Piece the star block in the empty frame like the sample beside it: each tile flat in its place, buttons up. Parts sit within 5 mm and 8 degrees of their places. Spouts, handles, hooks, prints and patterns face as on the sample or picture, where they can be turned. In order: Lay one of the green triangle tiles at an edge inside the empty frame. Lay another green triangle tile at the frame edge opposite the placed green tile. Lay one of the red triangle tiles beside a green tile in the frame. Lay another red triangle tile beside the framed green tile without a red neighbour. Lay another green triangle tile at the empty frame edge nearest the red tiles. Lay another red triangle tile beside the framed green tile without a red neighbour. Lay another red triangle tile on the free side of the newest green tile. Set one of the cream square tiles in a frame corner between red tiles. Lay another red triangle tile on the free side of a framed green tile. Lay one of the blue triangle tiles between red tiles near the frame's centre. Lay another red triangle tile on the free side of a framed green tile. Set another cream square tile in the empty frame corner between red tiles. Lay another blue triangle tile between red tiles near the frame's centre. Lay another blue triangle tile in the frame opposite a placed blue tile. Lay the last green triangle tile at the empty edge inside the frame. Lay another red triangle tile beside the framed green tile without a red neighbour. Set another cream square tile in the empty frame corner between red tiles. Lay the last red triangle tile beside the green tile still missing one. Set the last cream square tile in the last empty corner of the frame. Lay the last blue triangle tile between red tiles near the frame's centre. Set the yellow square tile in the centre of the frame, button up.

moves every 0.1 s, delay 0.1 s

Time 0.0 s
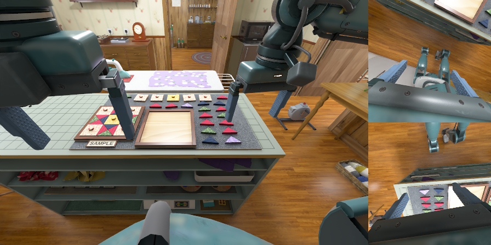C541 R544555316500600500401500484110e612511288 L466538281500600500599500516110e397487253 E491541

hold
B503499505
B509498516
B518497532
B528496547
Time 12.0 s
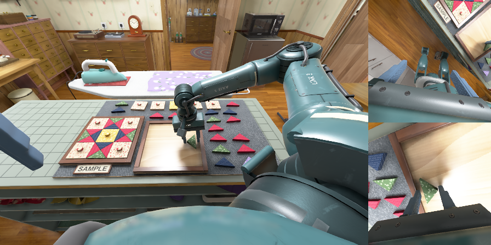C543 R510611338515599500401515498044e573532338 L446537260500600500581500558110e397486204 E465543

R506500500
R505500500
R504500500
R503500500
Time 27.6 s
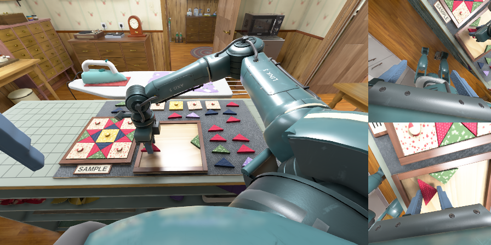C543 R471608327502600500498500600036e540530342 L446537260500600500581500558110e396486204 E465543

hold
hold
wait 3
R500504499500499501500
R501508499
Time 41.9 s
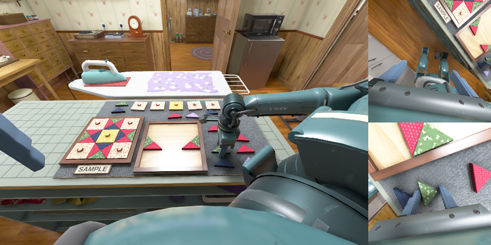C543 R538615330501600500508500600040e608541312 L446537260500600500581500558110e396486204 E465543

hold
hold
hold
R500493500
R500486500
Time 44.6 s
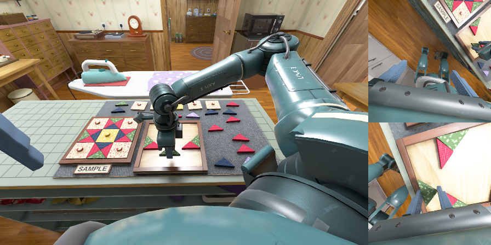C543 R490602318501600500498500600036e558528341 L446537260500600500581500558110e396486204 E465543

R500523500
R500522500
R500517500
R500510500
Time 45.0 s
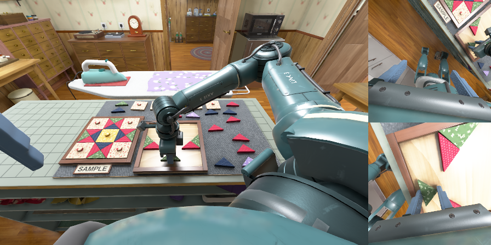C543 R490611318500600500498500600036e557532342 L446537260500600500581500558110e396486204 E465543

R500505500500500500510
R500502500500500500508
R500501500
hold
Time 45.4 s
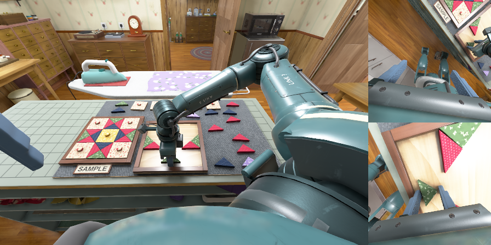C543 R490613318500600500498500600044e557534342 L446537260500600500581500558110e396486204 E465543

hold
hold
R500497500492500500500
R500494499485500500500
R500495497488500500500
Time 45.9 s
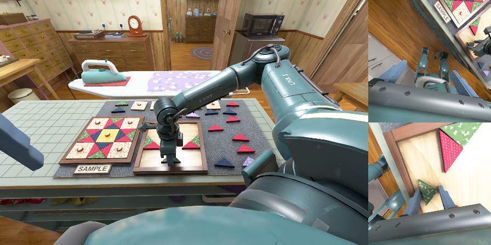C543 R490612318500600492498508600044e558534342 L446537260500600500581500558110e397486204 E465543

R500498494
R500500493e496498500
R500500492e496497500
R500500493e496499500
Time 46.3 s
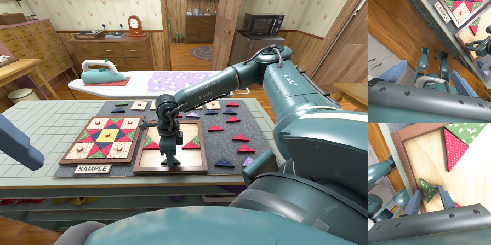C543 R490612316501599485498515599044e559534342 L446537260500600500581500558110e396486204 E465543

R501500494e498499500
R500500496
R500500497
hold
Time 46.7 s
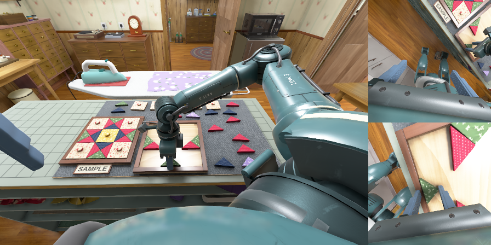C543 R490612313500599485498515599044e558534342 L446537260500600500581500558110e396486204 E465543

hold
hold
R500496502
R501492503
R504486502
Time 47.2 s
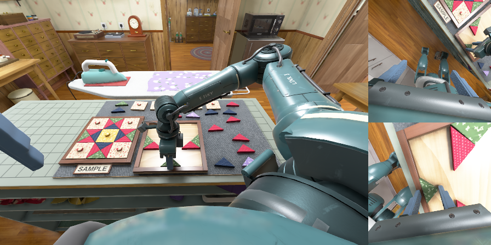C543 R490611314500599485498515599044e558533342 L446537260500600500581500558110e396486204 E465543

R510484501500500500504
R523485504501500500500
R538489507502499500500
R553495512503499499500
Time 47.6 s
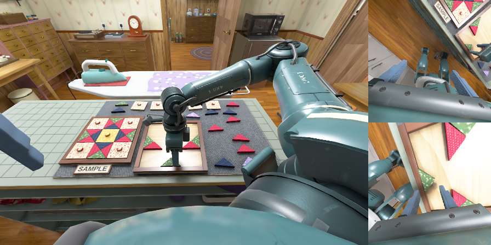C543 R497604315500599486498514599048e565531340 L446537260500600500581500558110e397486204 E465543

R563499515503499499500
R567500516504500500500
R569500516504500500500
R569501516504499499500
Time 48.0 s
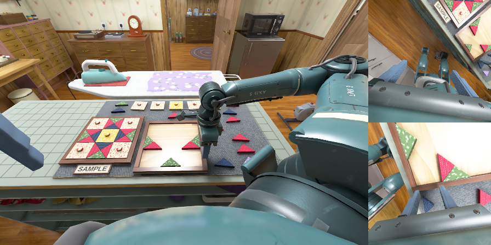C543 R523603321500600492497508600048e593536326 L446537260500600500581500558110e396486204 E465543

R569501516504499499500
R565503515504499499500e538521433
R560505514503500499500e526520440
R546508511502500499500
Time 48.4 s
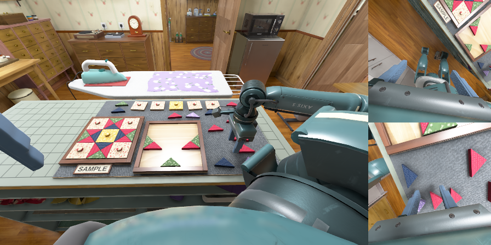C543 R553605329500600497496503600048e618547292 L446537260500600500581500558110e396486204 E465543

R532510508502500499500
R517509505
R507506502
R501503501
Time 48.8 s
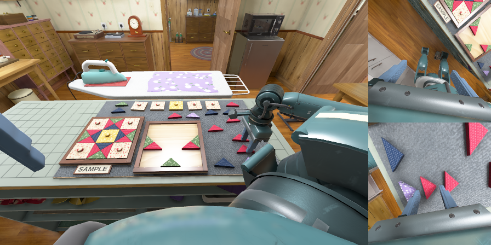C543 R562608331500600499496501600048e620549285 L446537260500600500581500558110e396486204 E465543

hold
hold
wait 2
R500504500
R500508500
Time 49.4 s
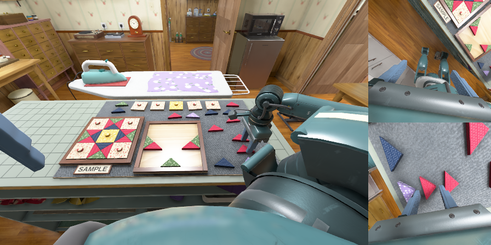C543 R562609331501600499496501600048e620548285 L446537260500600500581500558110e396486204 E465543

R500512500
R500513501501500500500
R500511501
R500507500
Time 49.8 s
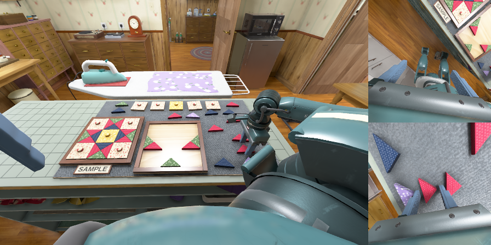C543 R562613331501600499496501600048e620548286 L446537260500600500581500558110e396486204 E465543

R500504499
hold
hold
R500500500500500500485
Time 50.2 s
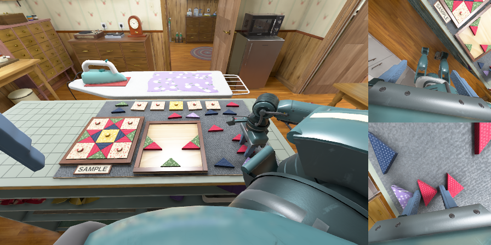C543 R562615331501600500496500600048e620547286 L446537260500600500581500558110e396486204 E465543

hold
hold
hold
hold
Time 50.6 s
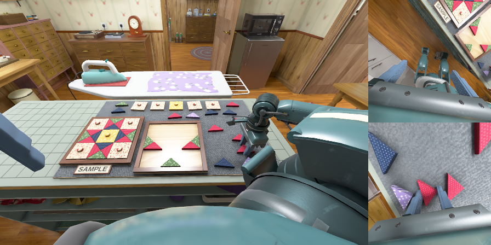C543 R562615331501600500496500600037e620547286 L446537260500600500581500558110e396486204 E465543

R500500500500500500496
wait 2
R500493500e500504498
R500485500e500505497
R498478500500499500500e500502499
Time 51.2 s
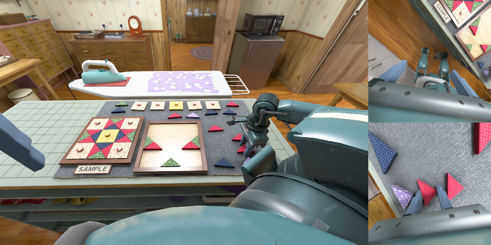C543 R562614331501600500496500600036e620548285 L446537260500600500581500558110e396486204 E465543

R495474499500497500500e499501502
R485476497500489500500
R473482495500481500500
R459491493499470500500
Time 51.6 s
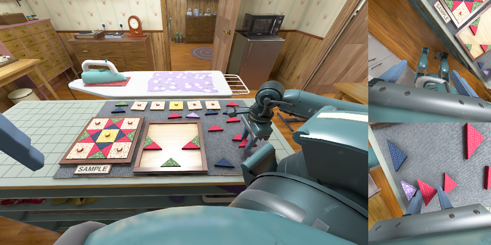C543 R558603330501600500485500599036e619547290 L446537260500600500581500558110e396486204 E465543

R448497491499462500500
R441500489500458500500
R439500489500457500500
R439500489500456500500
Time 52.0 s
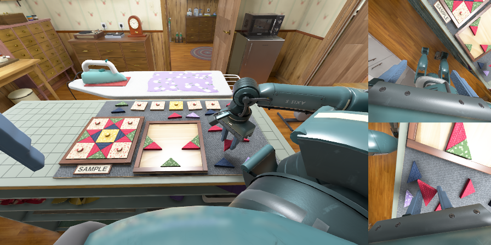C543 R539602327501600500441501581036e611542308 L446537260500600500581500558110e396486204 E465543

R439500489500456501500e443479554
R442503489499458501500
R447506491500462501500
R459510493500471501500
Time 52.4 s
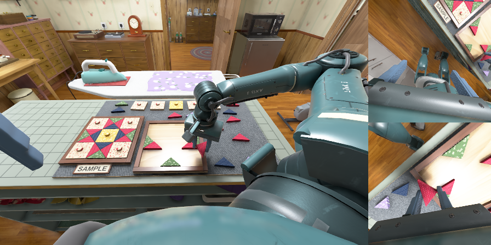C543 R514602322501600500404501530036e586533331 L446537260500600500581500558110e397486204 E465543

R472512496500480501500
R485511498500489501500
R495509500
R499505501
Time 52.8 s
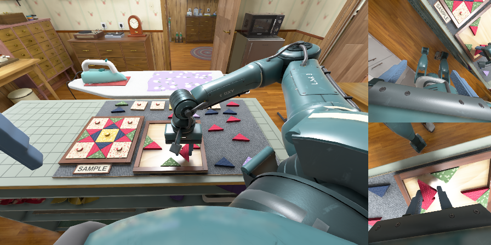C543 R501607319500600500400500497036e570532338 L446537260500600500581500558110e397486204 E465543

hold
hold
hold
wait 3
R500504500
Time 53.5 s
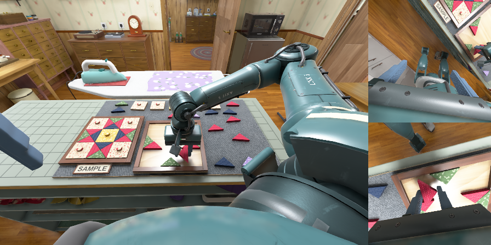C543 R501607319500600500400500497036e570532338 L446537260500600500581500558110e397486204 E465543

R500508499
R500511499
R500511500
R500509500
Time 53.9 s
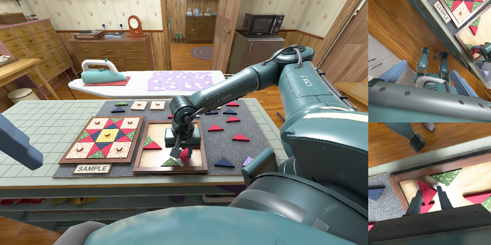C543 R501611319500600500400500497036e569534339 L446537260500600500581500558110e397486204 E465543

R500505501500499500510
R500502500500499500508
hold
hold
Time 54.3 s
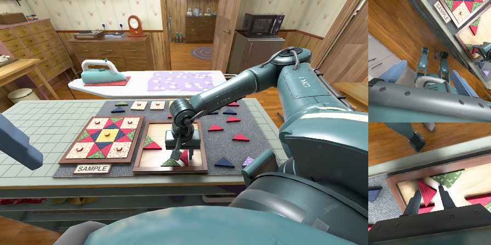C543 R501613319500600500400500496044e569535339 L446537260500600500581500558110e397486204 E465543

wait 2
R501497501500501507500
R501494501499502514500
R499495500499501516500
R496497500500500513500
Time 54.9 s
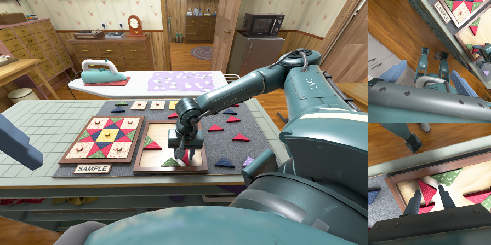C543 R501612319491600499400491498044e576536336 L446537260500600500581500558110e397486204 E465543

R493498500500500507500
R491499500500500503500
R490500500
R491500500e488497505
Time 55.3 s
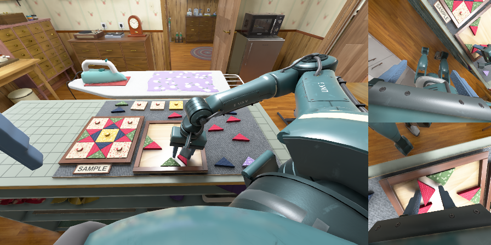C543 R498611319478598499402478498044e581537334 L446537260500600500581500558110e396486204 E465543

R491500500e488495506 Le500498500
R492500500
R494500500
R497500499
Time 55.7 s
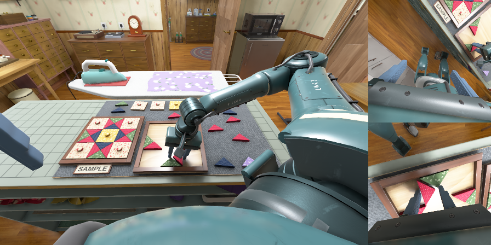C543 R495611319478598499402478498044e577536336 L446537260500600500581500558110e397486204 E465543

hold
hold
R500500500
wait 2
R501497500
R503492501
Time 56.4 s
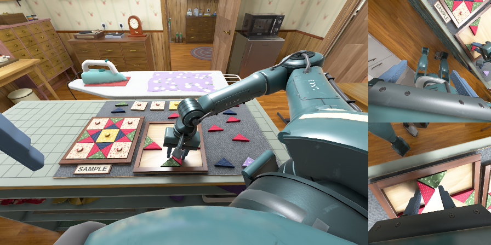C543 R494611319478598499402478498044e576536337 L446537260500600500581500558110e396486204 E465543

R506487502500502499500
R510485503499506499505
R520487508497515498500
R533490514495525497500
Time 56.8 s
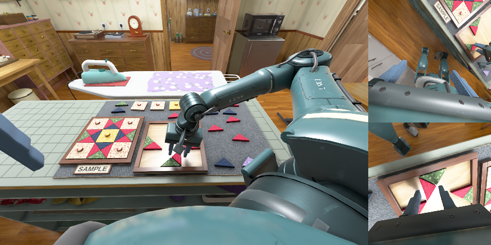C543 R496606320479598500402479502049e579535335 L446537260500600500581500558110e397486204 E465543

R548495519493534495500
R559498522493540494500
R564500524493544494500
R565500525494545494500
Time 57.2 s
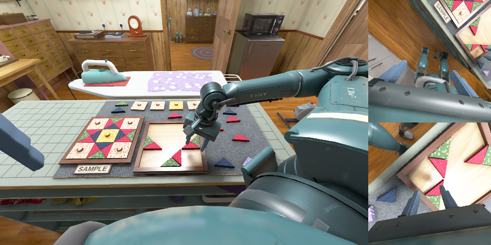C543 R515604327485599499413487548049e597537323 L446537260500600500581500558110e396486204 E465543

R565501525495545493500
R564501525496544493500e525511461
R562503524497543493500e519510467
R556505522499540494500e514507473
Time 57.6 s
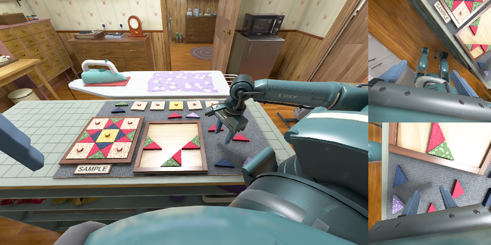C543 R542604338494600499460498592049e612542305 L446537260500600500581500558110e396486204 E465543

R543508517500530495500e508505482
R530510512500520496500
R516509507500511498500
R506507503
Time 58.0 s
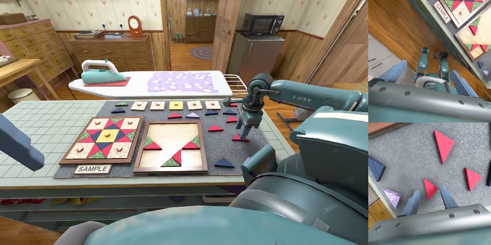C543 R561607345500600499505501600049e616545296 L446537260500600500581500558110e396486204 E465543

R500503501
hold
hold
hold
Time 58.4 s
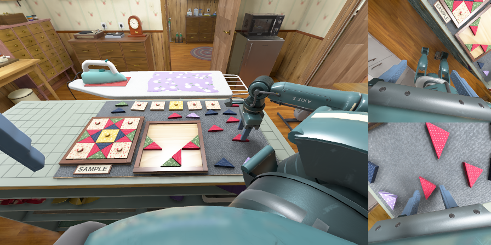C543 R562609346500600499509501600049e617545296 L446537260500600500581500558110e396486204 E465543

hold
R500504500
R500508500
R500512500
R499513500
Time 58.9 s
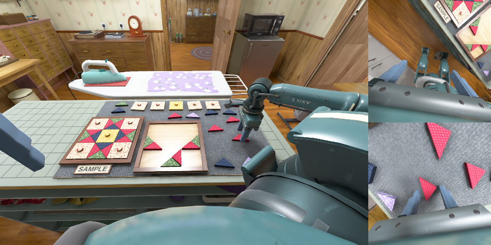C543 R562611346500600499508501600049e616545297 L446537260500600500581500558110e396486204 E465543

R500511500
R500508500
R500504500
hold
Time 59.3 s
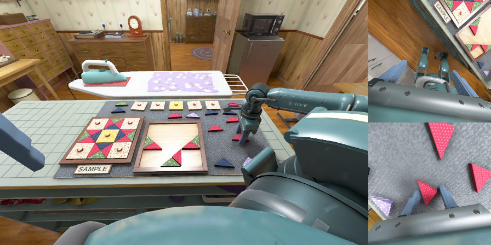C543 R562615346500600499508501600049e616544298 L446537260500600500581500558110e396486204 E465543

hold
R500500500500501500484
hold
hold
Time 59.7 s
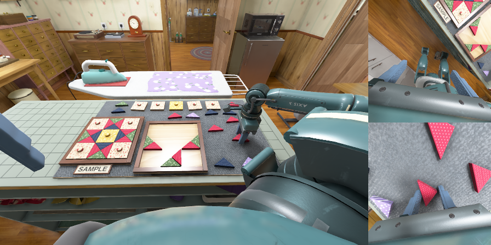C543 R562615346500600499509501600037e616544298 L446537260500600500581500558110e396486204 E465543

hold
hold
hold
R500493500
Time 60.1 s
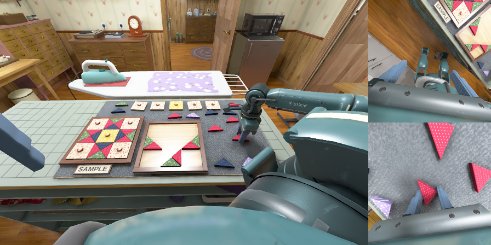C543 R562615346500600499509501600036e616544298 L446537260500600500581500558110e396486204 E465543

R499485499
R498478499
R495474498500502500500
R484476495500508500500
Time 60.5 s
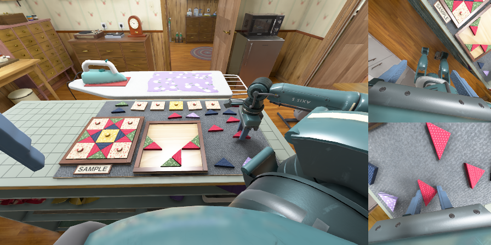C543 R561607346500600499510501599036e616544297 L446537260500600500581500558110e396486204 E465543

R470482490500515499500
R454490486500523499500
R441497482500530500500
R434500480500533501500
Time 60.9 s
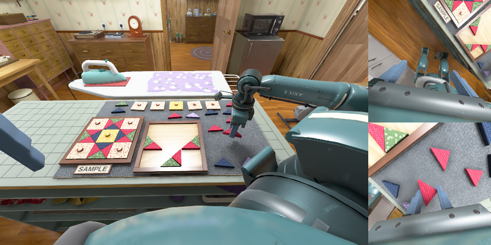C543 R543602340501600500541500591036e610541309 L446537260500600500581500558110e396486204 E465543

R432500479500534501500
R432500478500535501500e447483552 Le501500500
R431500477500535501500
R431499479500536501500
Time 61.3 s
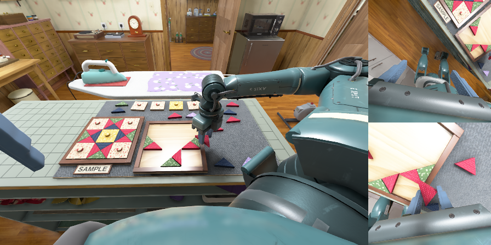C543 R514602330501600500579499561036e588534330 L446537260500600500581500558110e397485204 E465543

R431501478500535501500
R435504479500534501500
R441506481500531501500e434497517
R454510486500524501500e447500509
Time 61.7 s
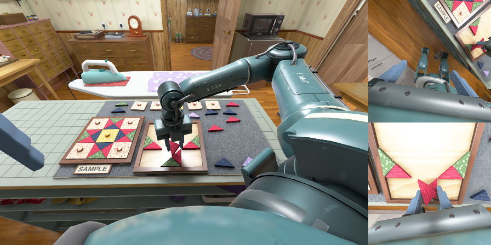C543 R490603322501600500597499522036e565532340 L446537260500600500581500558110e397485204 E465543

R468512491500516501500e463503504
R484512496500509501500
R495509500
R500505501
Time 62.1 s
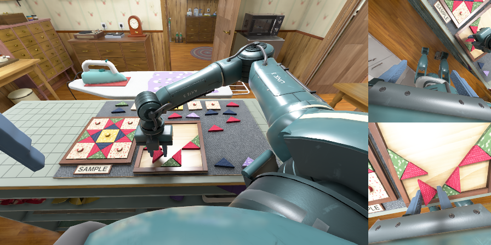C543 R479608318500600500600500502036e547533343 L446537260500600500581500558110e397486204 E465543

R500501501
hold
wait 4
R500504500499499500500
R500508500
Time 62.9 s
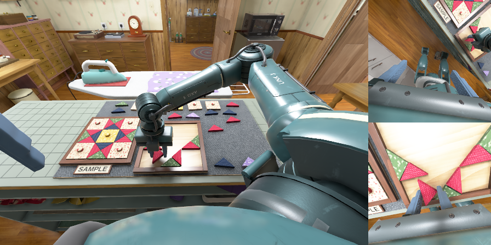C543 R479609319500600499600500503036e547534343 L446537260500600500581500558110e397486204 E465543

R500511500500499500500
R500512499
R500509499
R499505500500500500510
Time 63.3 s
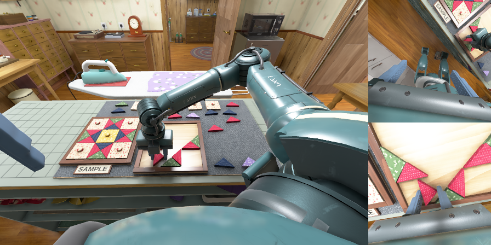C543 R479613318500600499600500503036e547536343 L446537260500600500581500558110e397486204 E465543

R499502500500500500508
R500501500
hold
hold
hold
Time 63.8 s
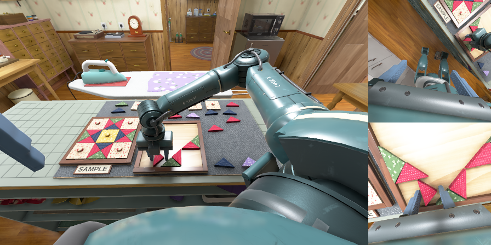C543 R479614319500600499600500503044e546537343 L446537260500600500581500558110e397486204 E465543

R500496500500501492500
R500494500500501485500
R500494499500500484500
R503496499500500487500
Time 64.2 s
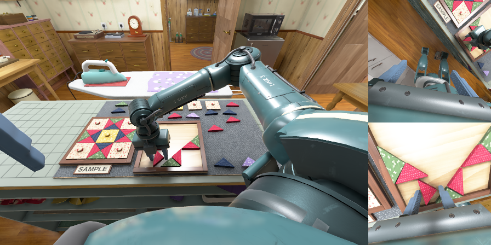C543 R479612319513599499599487503044e541535343 L446537260500600500581500558110e397486204 E465543

R507498500500500493500
R509500500
R510500500
R510500500
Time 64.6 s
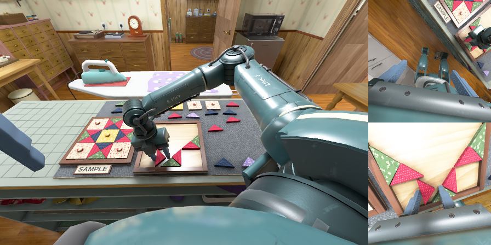C543 R482612318522598499598478503044e536535342 L446537260500600500581500558110e397486204 E465543

R509500500
R508500501
R506500500501500499500
R504500500
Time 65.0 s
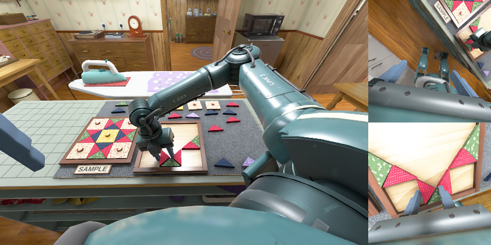C543 R485611319522598500598478503044e540534342 L446537260500600500581500558110e397486204 E465543

R501500500500500500500
hold
R500500500
hold
R500499500
